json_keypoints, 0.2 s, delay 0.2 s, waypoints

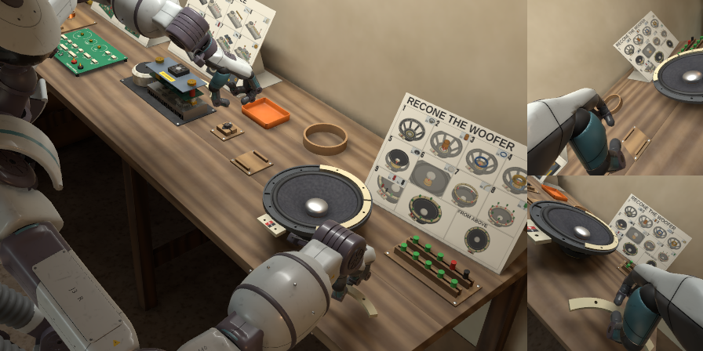R 743 -347 68, 0 0 -100, 82 57 0, 3, tips 24 39 133, 27 72 135, 9 54 83. L 650 236 208, 0 0 -100, -100 -3 0, 15, tips 24 -33 133, 26 -84 135, 8 -54 93. Base. Camera 215 -1285 1172, 26 75 -60, 95 -30 3
{"right": {"points": [743.7, -347.2, 187.6, 733.9, -353.8, 67.6, 753.0, -340.7, 67.6], "thumb": [24.1, 39.4, 132.8], "index": [27.2, 71.8, 135.3], "middle": [8.9, 53.9, 83.4]}, "left": {"points": [650.5, 236.0, 328.2, 632.4, 235.5, 208.2, 667.9, 236.6, 208.1], "thumb": [24.1, -33.1, 133.1], "index": [25.8, -83.6, 135.5], "middle": [8.3, -54.4, 92.6]}, "base": [0.0, 0.0, 0.000]}

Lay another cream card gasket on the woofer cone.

{"right": {"points": [744.2, -336.5, 237.8, 735.2, -342.3, 117.8, 751.7, -330.9, 117.7], "thumb": [25.0, 43.7, 130.7], "index": [28.1, 66.4, 132.9], "middle": [8.9, 53.8, 80.1]}, "left": {"points": [650.1, 235.9, 328.2, 631.6, 235.3, 208.2, 668.1, 236.4, 208.1], "thumb": [24.0, -33.1, 133.0], "index": [25.2, -83.4, 135.1], "middle": [8.2, -54.5, 93.2]}, "base": [0.1, -0.1, 0.000]}
